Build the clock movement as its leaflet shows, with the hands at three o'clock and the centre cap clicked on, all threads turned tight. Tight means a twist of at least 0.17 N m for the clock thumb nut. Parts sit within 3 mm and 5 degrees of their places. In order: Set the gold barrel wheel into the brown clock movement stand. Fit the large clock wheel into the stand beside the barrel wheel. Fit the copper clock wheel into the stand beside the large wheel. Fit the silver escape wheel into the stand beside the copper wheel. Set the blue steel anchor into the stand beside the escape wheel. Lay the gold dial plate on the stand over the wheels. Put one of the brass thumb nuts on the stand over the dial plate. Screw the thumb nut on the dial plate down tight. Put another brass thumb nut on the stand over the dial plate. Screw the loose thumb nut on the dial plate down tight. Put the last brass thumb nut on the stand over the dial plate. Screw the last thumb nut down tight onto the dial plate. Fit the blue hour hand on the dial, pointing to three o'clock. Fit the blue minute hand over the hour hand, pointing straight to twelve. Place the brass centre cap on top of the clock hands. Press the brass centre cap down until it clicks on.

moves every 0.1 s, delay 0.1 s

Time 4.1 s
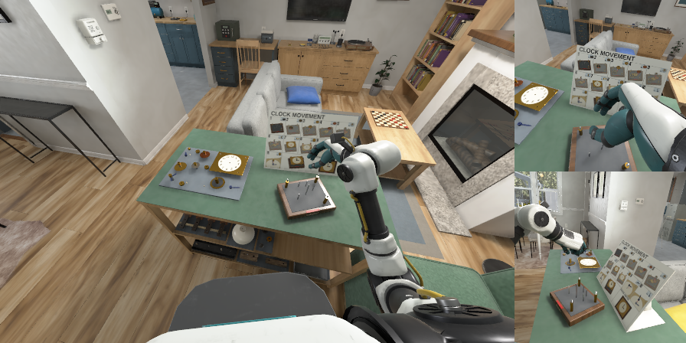C549 R552613354448583519524493597026t515526624i524567625m506568625r490540566l479539560e587618254 E495548

R538549478498505507500t500500501i500501500m500501500r499500500l500499500
R538549478499504507500t500497501m500502501r500500501l500500501
R537547479499504506500
R529538484499503505500
R520526489499503503500
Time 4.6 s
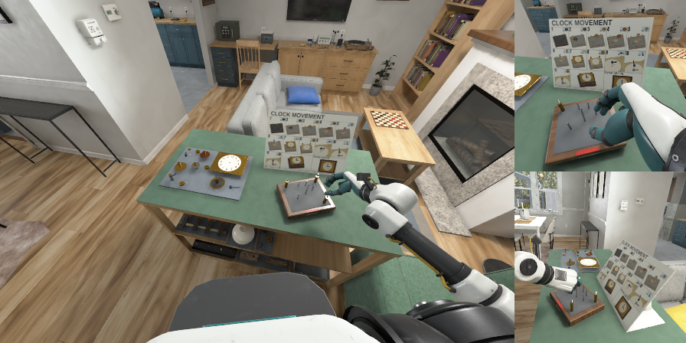C549 R570637343440578521532499595027t515526625i524567625m507568626r490540566l479539560e613591232 E495548

R510513495500502502500
hold
hold
hold
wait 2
R497498501
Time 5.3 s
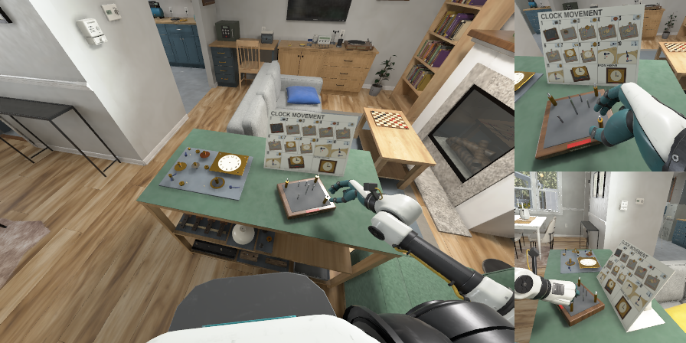C549 R573640341439576522533500594027t515526625i524567625m507568626r490540566l479539560e615589231 E495548

hold
hold
hold
B500501500
B502506499
B505513498
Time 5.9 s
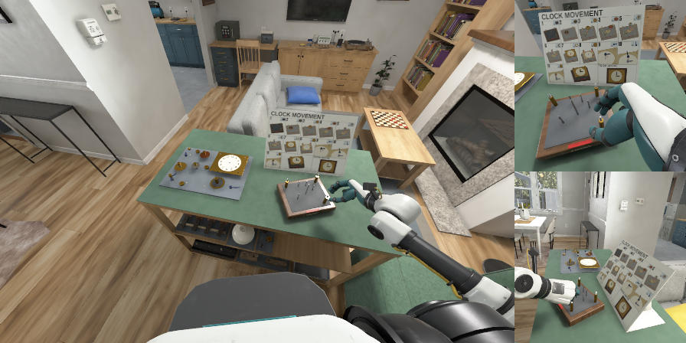C549 R572640341439576522533500594027t515526625i524567625m507568626r490540566l479539560e613590231 E495548

B508522497
R495498502 B510530496
B513538495
B516544494
B518550493
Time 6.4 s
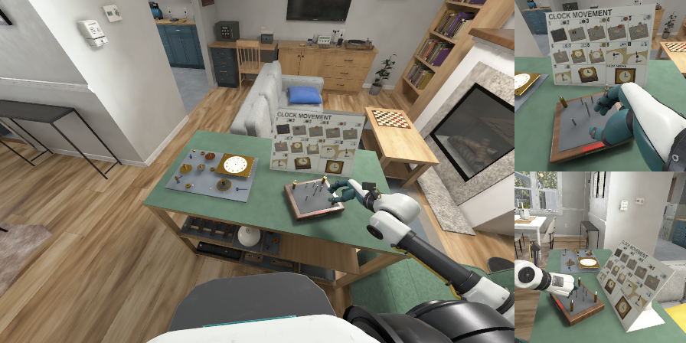C549 R571640342439576522533499594027t515526625i524567625m507568626r490540566l479539560e613590231 E495548

B519555492
B521559491
B523563491
B523565491
B524567490
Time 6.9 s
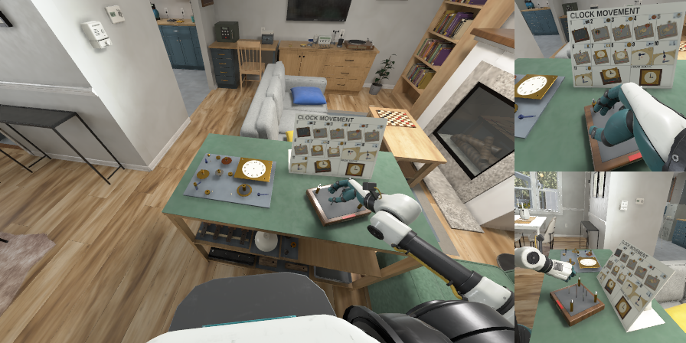C549 R572640342439576522533500594027t515526625i524567625m507568626r490540566l479539560e610590231 E495548

B524567490
B524567490
B523565491
B522562491
B521560492
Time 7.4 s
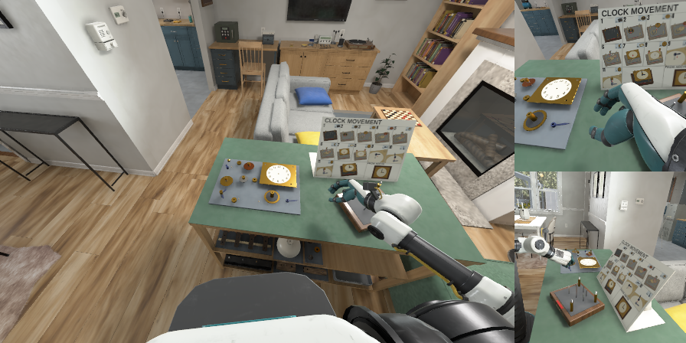C549 R573640341439577522533500594027t515526625i524567625m507568626r490540566l479539560e612590231 E495548

B520556492
B518550493
B516544494
B513537495
B510530495
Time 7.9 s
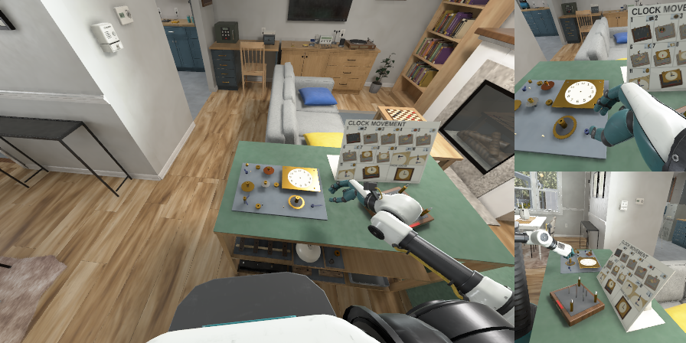C549 R573640341439577522533500594027t515526625i524567625m507568626r490540566l479539560e616589230 E495548

B507522496
B505515498
hold
hold
hold
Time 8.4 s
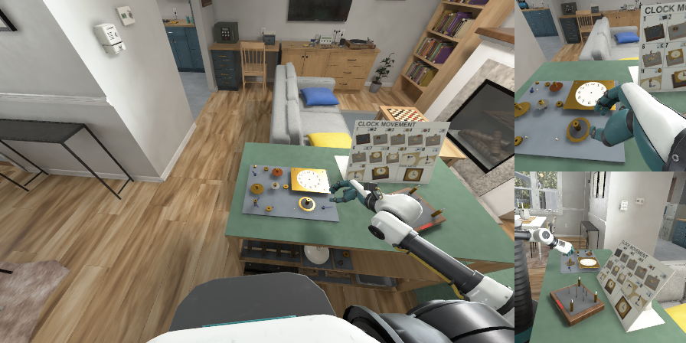C549 R574640341439577522533500594027t515526625i524567625m507568626r490540566l479539560e616589231 E495548

hold
hold
hold
hold
hold
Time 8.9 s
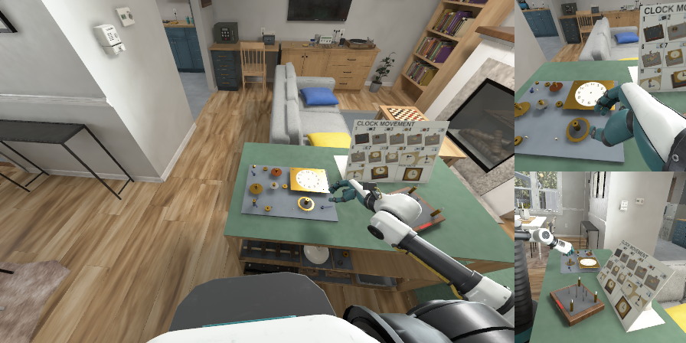C549 R572640341439576522533499594027t515526625i524567625m507568626r490540566l479539560e614590231 E495548

hold
R496500502500497497500
R492502504501493493500
R486504507501486486500
R481507509501481481500
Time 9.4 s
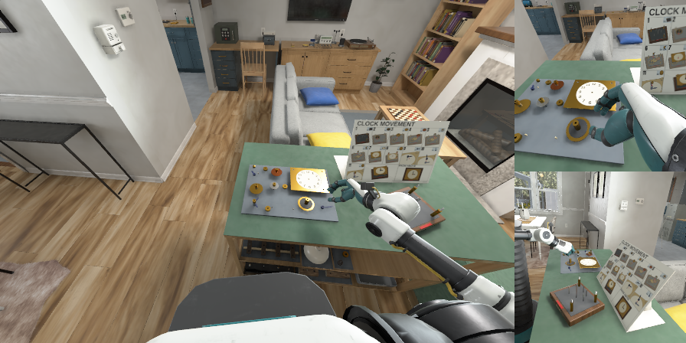C549 R571640342442579520529498596027t515525625i524567625m507568626r490540566l479539560e612594231 E495548

R476509511501476477500
R474511511501474475500
R473510511501473474500
R474510510502474475500
R477513509502476477500
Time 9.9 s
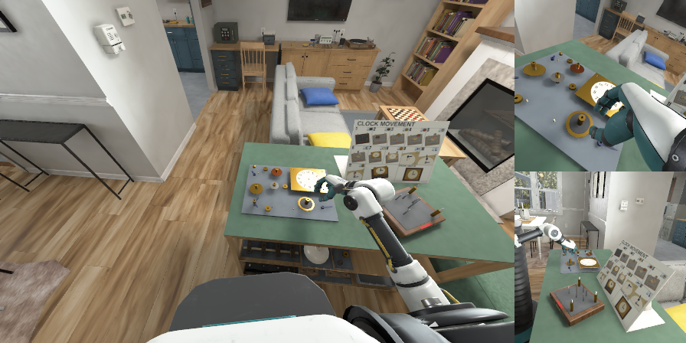C549 R560647347476597502482494598027t515525625i524567625m507568626r490540566l479539560e582623247 E495548

R481516507501480481500
R487520504500486487500
R493524501500493493500
R498521500
R499515499
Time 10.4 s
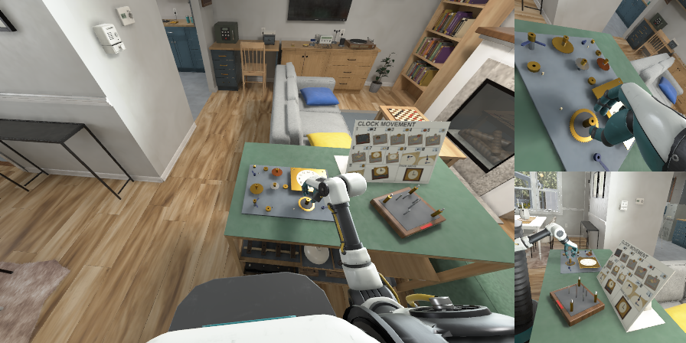C549 R555656350499600500457500590027t515525625i524567625m507568626r490540566l479539560e566629253 E495548

R500507500
R499502499
hold
hold
hold
hold
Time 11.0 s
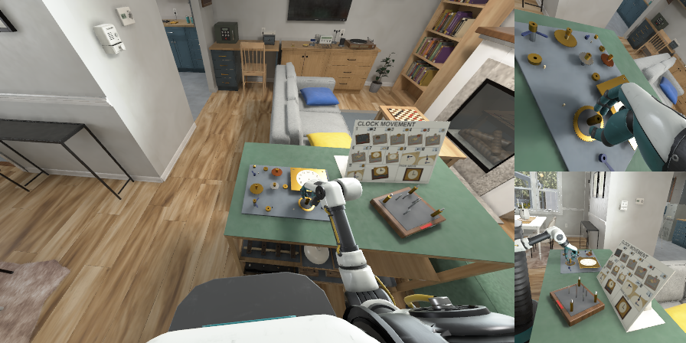C549 R555660350500600500457500590027t515525625i524567625m507568626r490540566l479539560e564630252 E495548

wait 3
R499498498t500507499i500496500m500494499
R498498498501499499500
Rt500506500m500494500
R498499499500500500500t500504500i500496500m500496500
Rt500503500i500496500m500496500
Rt500504500i500496500m500495500
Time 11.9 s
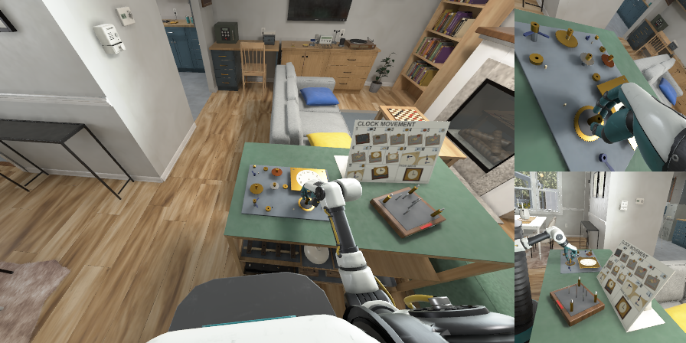C549 R555660349500600500457500590013t515533624i524561625m507561625r490540566l479539560e564630251 E495548

Rt500499500i500496500m499500500
R499497500t500499500i500496500
R499492500i500495500m500501499
R500484499i500497500
R504474499500503500500t500507498i499498499m500497499r500500499l500500499
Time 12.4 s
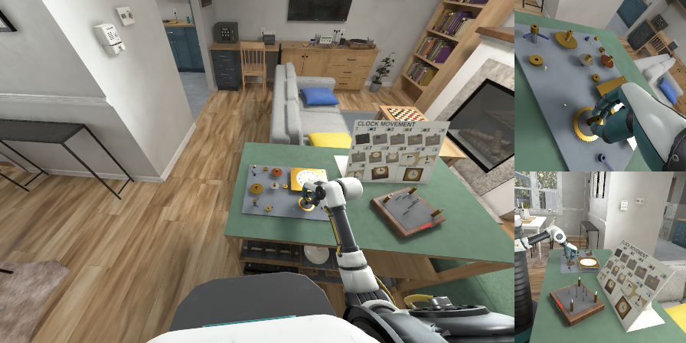C549 R555658349500600500457500590011t515532625i524556626m506561625r490540566l479539560e564630252 E495548

R511467498500507500500t501512497i499497498m500494498r500500497l500500497
R527471495500517500500t501515496i499496498m500493498l501500497
R543479492500527500500t500500501i501498501m500497501r500500501l500500501
R556485490500535500500t499497503m500498502r500500502
R562486489500539500500t499497502i500498501m500498501l500500502
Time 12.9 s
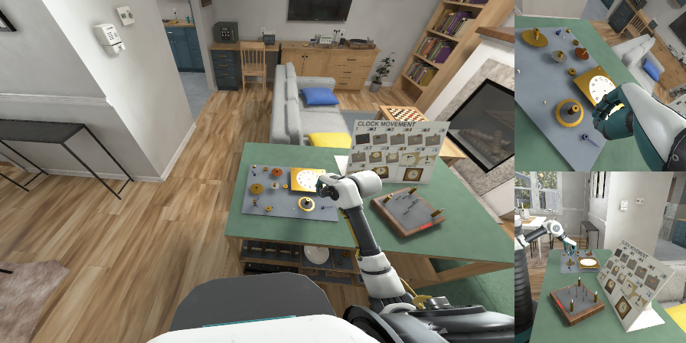C549 R571646346500600500490500600000t515540624i524553625m506555625r490540566l478539559e581624247 E495548

R565486489500541499500t500502501i500497500m500496500
R564487490500541499500t500504499i499497499m500498499
R563487490500541500500t501511496i499494498m500495498r500500498l500500498
R564487489500541500500t502518493i497491497m499492496r500500497l501500497
R565487489500541500500t502516494i498492497
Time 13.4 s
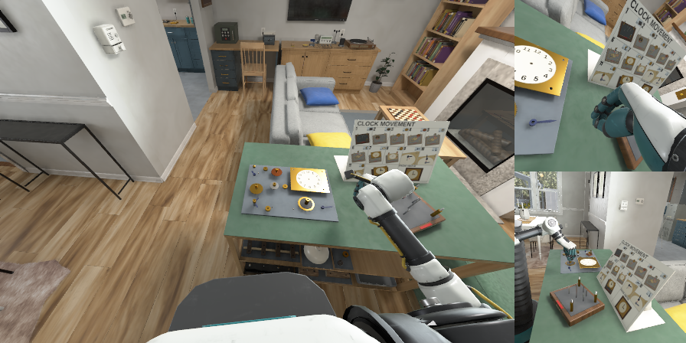C549 R604640340499600500558500581000t515543623i524550625m506551624r490540564l479539558e604605241 E495548

R566487489499542499500t501506498i499496499m500498499r500500497l501501497
R565486490499542499500t501501499i500498499m501500500r500500497
R564486490500541500500l500500498
R562487490500540500500t500502499m500499500r500501498l500500498
R557488490500537499500
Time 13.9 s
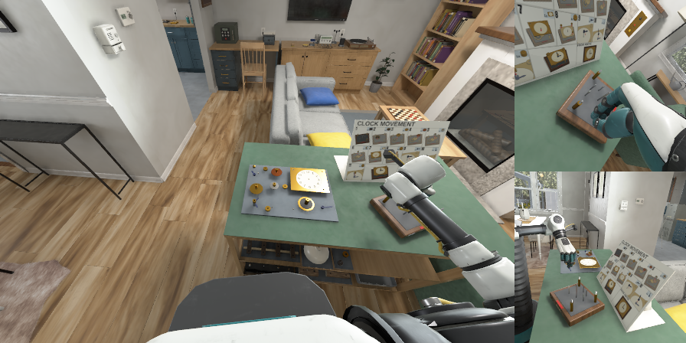C549 R638633334500600501597500523000t515542624i524550625m507551625r490540561l479540555e613592247 E495548

R542491492499529500500t500504500l500501500
R526494494499518500500
R511498497499509500500t501504499l500500501
R503499498500503499500
Rm500498499
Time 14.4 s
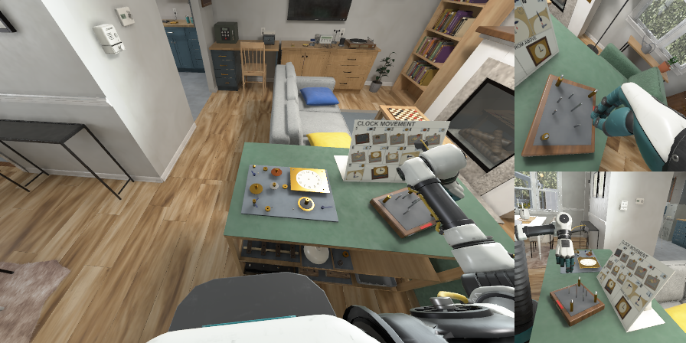C549 R651631332500600500600500492000t515542624i524550625m506551625r490541560l478540555e610595254 E495548

hold
hold
Rt500502500i500499500m500500499r500500501
Rt500494500i501506500m500507500r500500502l500500502
R499498500t500486500i501513500m500513500r499500504l500500503
Rt500484500i500516500m500514500
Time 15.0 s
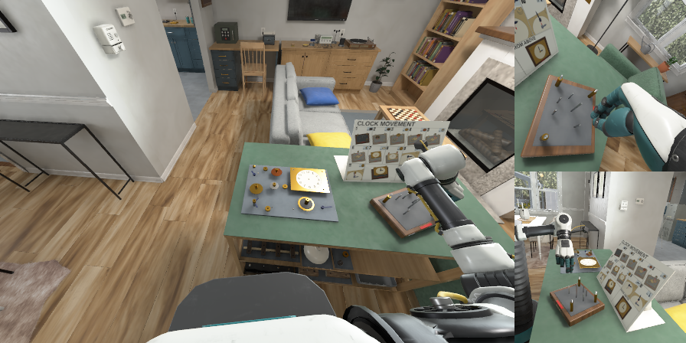C549 R651631332500600500600500493000t515540624i524553625m507554625r490541561l478540556e610595254 E495548

Rm500511500r500500502
Rm500506501r500500502l500500501
Ri499502500
hold
Rr500499501l501499501
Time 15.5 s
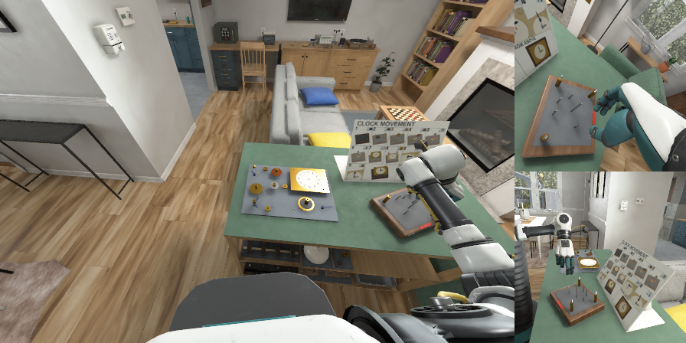C549 R651631332500600500600500493027t515526624i523567626m507568626r490541565l478540559e610595254 E495548

hold
R498494500
R498488500
R497481501500499500500
R495476503501496501500
R487482509503490502500
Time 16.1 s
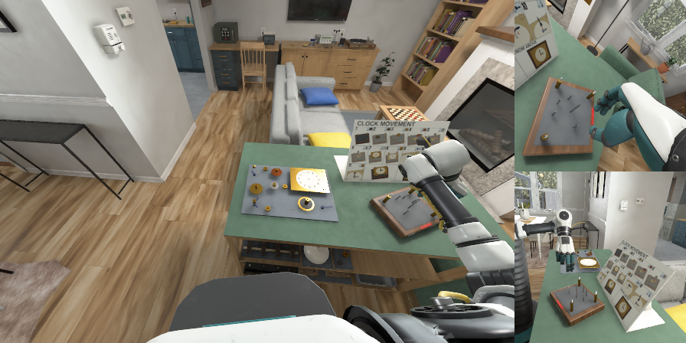C549 R650625332500600501600500495027t515526624i523567626m507568626r490540566l479539559e612591254 E495548

R476499517506481504500
R464517522508474506500
R454525524509470507500
R445527522511468508500
R439525519512468510500
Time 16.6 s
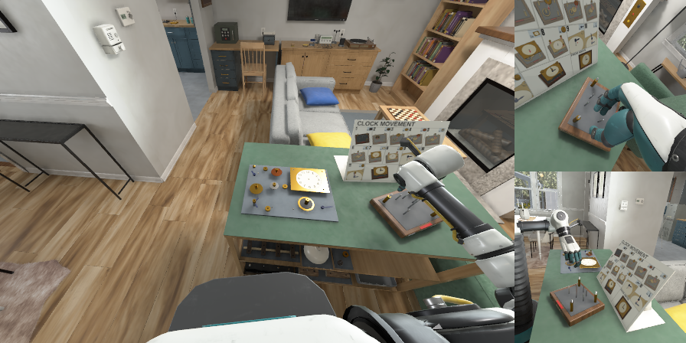C549 R631632344487599511592507538027t515526624i523567626m507568626r490540566l479539559e615587246 E495548

R435522513512468511500
R432519508513470511500
R430515502514472512500
R429510496514473513500
R430505491514474514500
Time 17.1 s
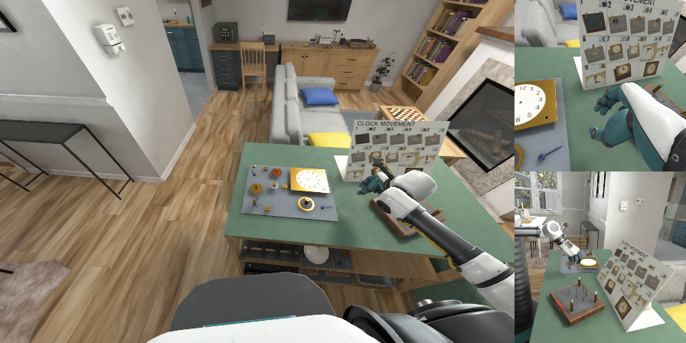C549 R597641347461590520559508581027t515526624i523567626m507568626r490540566l479539559e614590237 E495548

R434501488514477514500
R445498487512482513500
R461497489509488510500
R478497494505493506500
R490498498
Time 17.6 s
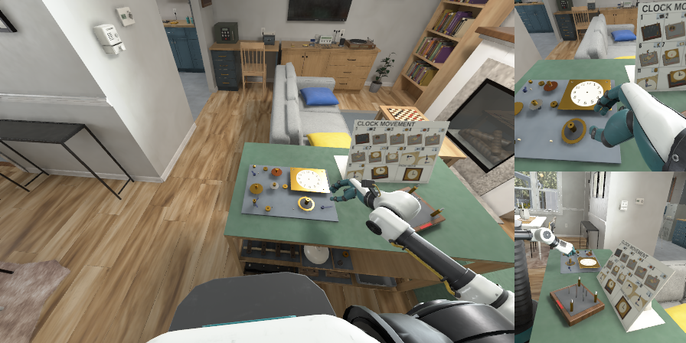C549 R572641343440577521534500594027t515526624i523567626m507568626r490540566l479539559e612593231 E495548

hold
hold
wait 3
R498500501
hold
hold
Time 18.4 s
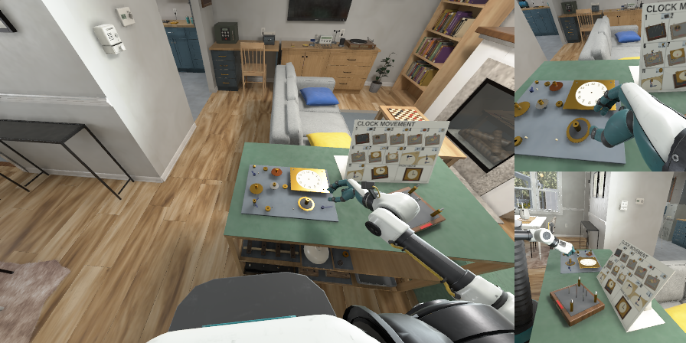C549 R572641343439577521533500594027t515526624i523567626m507568626r490540566l479539559e612594231 E495548

hold
R496500501501497497500
R492502503501492493500
R486504506501486486500
R481506509501480480500
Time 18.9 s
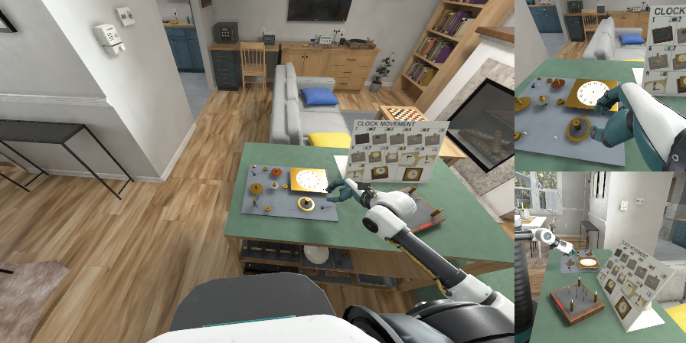C549 R569642344445582516523497597027t515526624i523567626m507568626r490540566l479539559e607601233 E495548

R476508510502475476500
R474509510502473475500
R473510510502472474500
R474510509502473474500
R477512508502476477500
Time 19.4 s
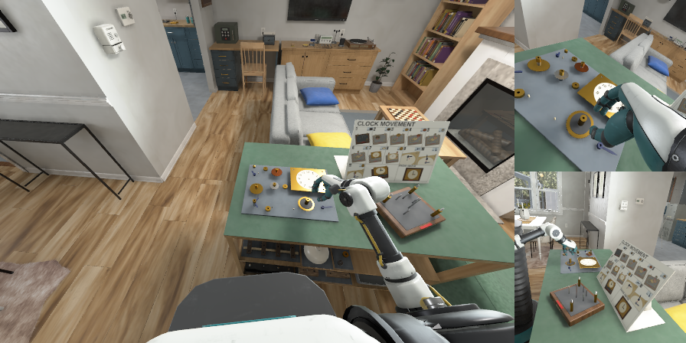C549 R559648348481598501475494597027t515526624i523567626m507568626r490540566l479539559e580624247 E495548

R481516506501481481500
R489521503500489488500
R495523500500494494500
R499519499
R500513499
